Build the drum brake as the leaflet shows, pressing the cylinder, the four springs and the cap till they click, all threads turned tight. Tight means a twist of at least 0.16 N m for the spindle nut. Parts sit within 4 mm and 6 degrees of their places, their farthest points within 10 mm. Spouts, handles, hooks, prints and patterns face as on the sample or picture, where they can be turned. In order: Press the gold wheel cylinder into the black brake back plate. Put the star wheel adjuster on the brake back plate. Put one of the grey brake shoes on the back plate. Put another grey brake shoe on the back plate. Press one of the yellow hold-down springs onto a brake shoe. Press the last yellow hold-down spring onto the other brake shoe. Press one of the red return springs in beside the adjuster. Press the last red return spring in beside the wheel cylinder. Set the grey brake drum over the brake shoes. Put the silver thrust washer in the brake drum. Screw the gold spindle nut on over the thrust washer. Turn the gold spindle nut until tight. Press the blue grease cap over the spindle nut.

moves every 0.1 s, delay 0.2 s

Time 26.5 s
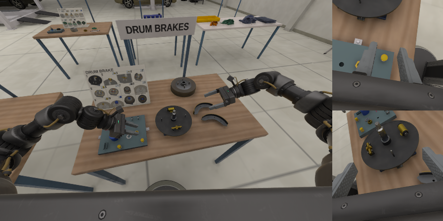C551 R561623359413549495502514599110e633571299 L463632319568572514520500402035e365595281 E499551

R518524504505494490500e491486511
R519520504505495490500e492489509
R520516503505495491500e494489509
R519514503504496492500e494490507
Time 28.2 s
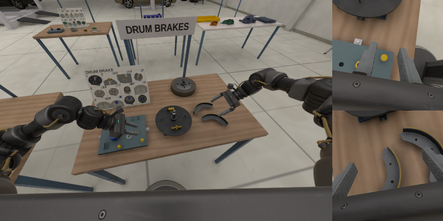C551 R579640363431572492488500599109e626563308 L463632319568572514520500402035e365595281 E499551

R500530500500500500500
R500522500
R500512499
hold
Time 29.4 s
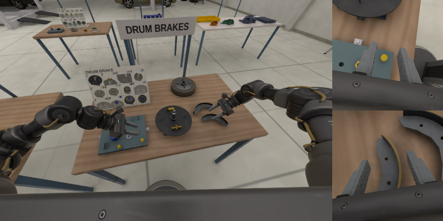C551 R577657363431572492488500599062e621572310 L463632319568572514520500402035e365595281 E499551

R499514500e496504502
R500507499
hold
R501501500
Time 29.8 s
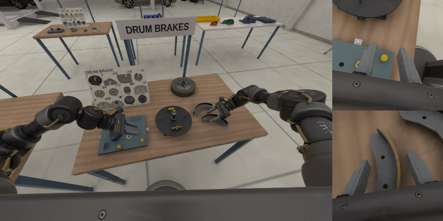C551 R576664363431572492488500599062e618576311 L463632319568572514520500402035e365595281 E499551

R500501500500500500460
R500500500500500500460
R500499500500500500460
R500499500500500500460
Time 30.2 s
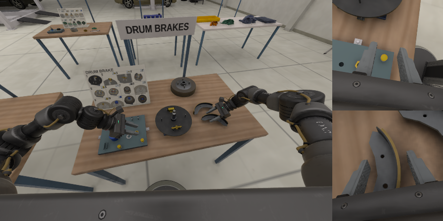C551 R576664363431572492488500599057e618576311 L463632319568572514520500402035e365595281 E499551

R500500500500500500460
R500500500500500500490
R500500500500500500490
R500500500500500500490
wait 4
R497493500500502500500
R493485500500506500500
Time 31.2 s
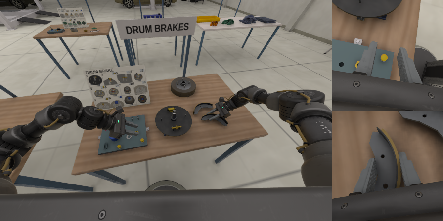C551 R577664363431572492488500599037e618576311 L463632319568572514520500402035e365595281 E499551

R485479501500512500500
R478476502500516500500
R473476502501518500500
R471478502501519500500
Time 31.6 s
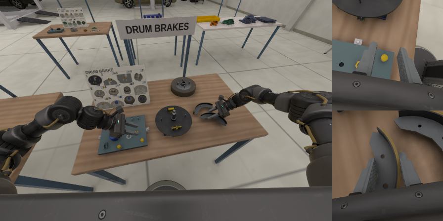C551 R571658363431572502503500600037e626573305 L463632319568572514520500402035e365595281 E499551

R470480502500520500500
R469481502500520500500
R469482502500519500500
R469483501500519501500
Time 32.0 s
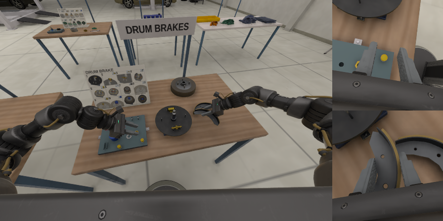C551 R559650364434572521530500596037e633574298 L463632319568572514520500402035e365595281 E499551

R469483501500519501500
R469484501500519500500
R469485501500519500500
R469487501500519500500
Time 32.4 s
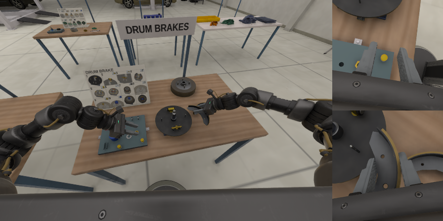C551 R548644365440572535551500586037e633575298 L463632319568572514520500402035e365595281 E499551

R468488501500519500500
R468489501500519500500
R474495501500516500500
R481500500500512500500
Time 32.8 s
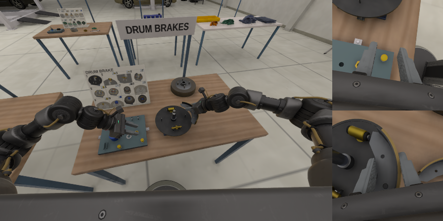C551 R534639365453572552574500567037e624578305 L463632319568572514520500402035e365595281 E499551

R490502500500507500500
hold
hold
R501499499
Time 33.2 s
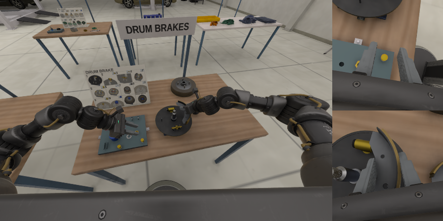C551 R529639366460572557581499558037e619579309 L463632319568572514520500402035e365595281 E499551

hold
R500502499499500500500
R500507499
R500512499
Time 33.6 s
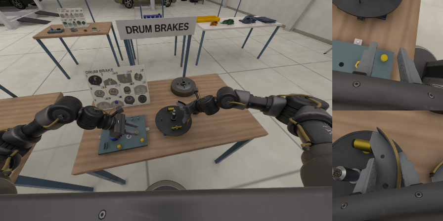C551 R529639365460572557581500558037e619579309 L463632319568572514520500402035e365595281 E499551

R500514499 L500500500
R501516499
R501518499e499509497
R500518499e498508498
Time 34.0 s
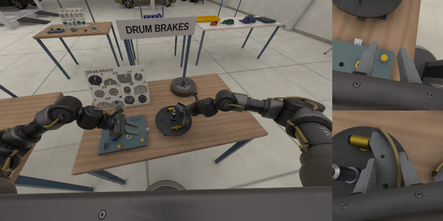C551 R529645365460572556581500558037e618583308 L463632319568572514520500402035e365595281 E499551

R500515499
R501510499
hold
R501501499
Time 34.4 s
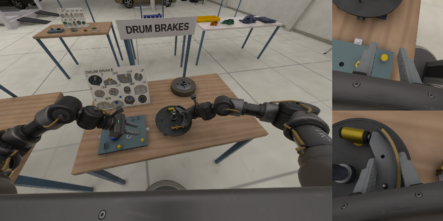C551 R529651365459572557581500558037e618586307 L463632319568572514520500402035e365595281 E499551

hold
hold
R501501500499500500518
hold
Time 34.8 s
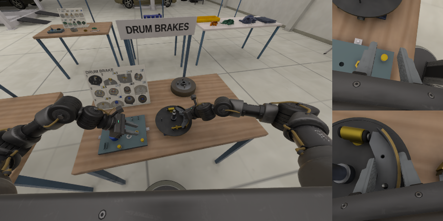C551 R529651365459572557581500558037e618586307 L463632319568572514520500402035e365595281 E499551

hold
hold
hold
hold
R499492500
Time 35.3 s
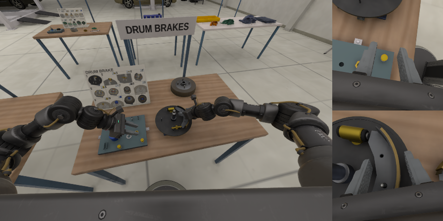C551 R529651365459572556581500558055e618586307 L463632319568572514520500402035e365595281 E499551

R500484500500501500507
R501478501500504500500
R503478502500509500500
R507480505500514500500
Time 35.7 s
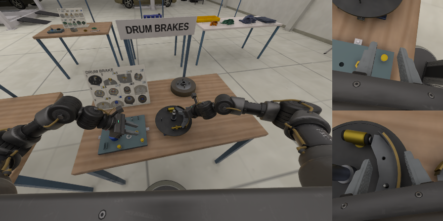C551 R529647365460572557582500557058e618584308 L463632319568572514520500402035e365595281 E499551

R513483509500518499500
R517488512500520499500
R520493513500521500500
R522498514500521500500
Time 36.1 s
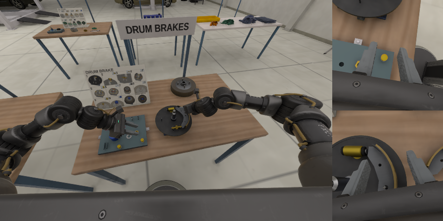C551 R534639369475572565593500537062e615579312 L463632319568572514520500402035e365595281 E499551

R522500514500521500500
R522503513500520499500
R522505513500521499500
R522508512500521500500
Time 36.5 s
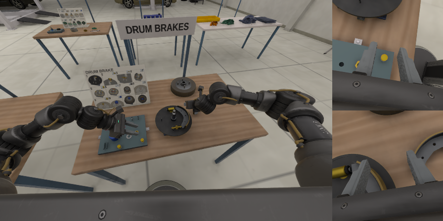C551 R542639374494572569600500509062e609578316 L463632319568572514520500402035e365595281 E499551

R520510511499521500500e478500511
R520512510499520500500e477493512
R519512510500520499500e473489514
R518514509500521499500e471489514
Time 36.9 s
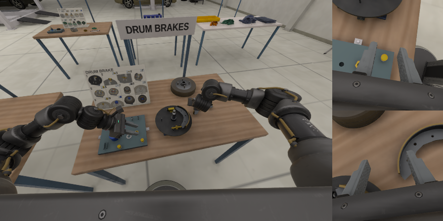C551 R551642379513572568598500480062e601578319 L463632319568572514520500402035e365595281 E499551

R516515508500521499500e467491513
R514517506500521500500e467491512
R512518504500520500500e466494510
R509517502499517500500e469498507
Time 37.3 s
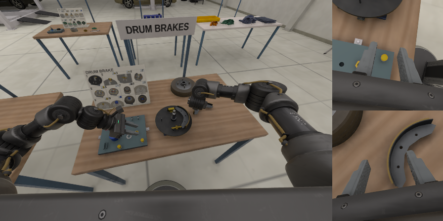C551 R558648382533572561588500453062e589574325 L463632319568572514520500402035e365595281 E499551

R506514500500513500500e473498505
R503508499500508500500
hold
hold
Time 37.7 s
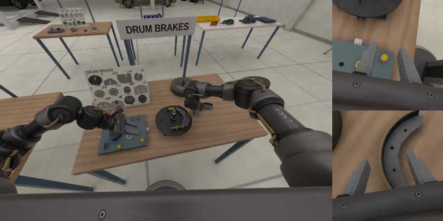C551 R561654383544572554578500437062e579573327 L463632319568572514520500402035e365595281 E499551

R500500500
hold
R500503502
R502508504500499500500e497497501
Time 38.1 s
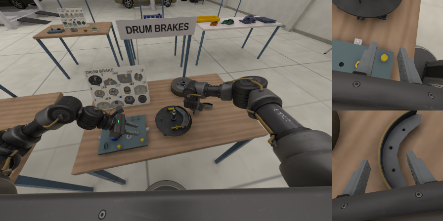C551 R561654383544572554577500437062e579573327 L463632319568572514520500402035e365595281 E499551

R503514505e495499501
R502519505500499500500
R501521503500499500500
R500518501
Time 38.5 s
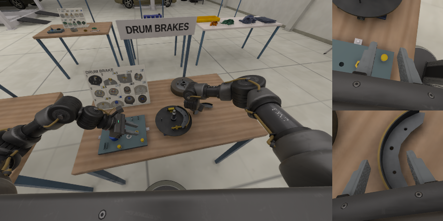C551 R561659385544572554578500437062e577574327 L463632319568572514520500402035e365595281 E499551

R500511500
hold
hold
hold
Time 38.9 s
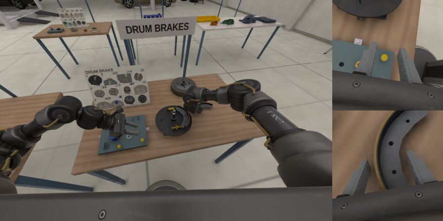C551 R561664385543572554578500438062e576577326 L463632319568572514520500402035e365595281 E499551

R501500500500500500460
R501500500500500500460
R500500500500500500460
R500500499500500500460
R500500499500500500460
R500500500500500500490
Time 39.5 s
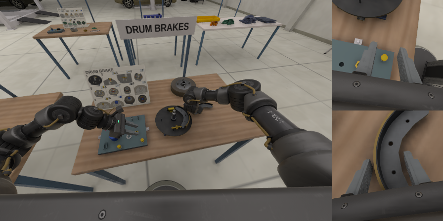C551 R561664385543572554578500438039e576577326 L463632319568572514520500402035e365595281 E499551

R500500500500500500490
R500500500500500500490
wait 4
R500491500500498500500
R499480500500495500500
R496464500500490500500
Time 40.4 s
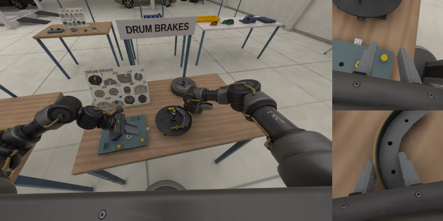C551 R561664385543572554579500438037e577576326 L463632319568572514520500402035e365595281 E499551

R493452498500485500500
R489445495500482500500
R484444492501481500500e523456498
R477447488501481500500e512450499
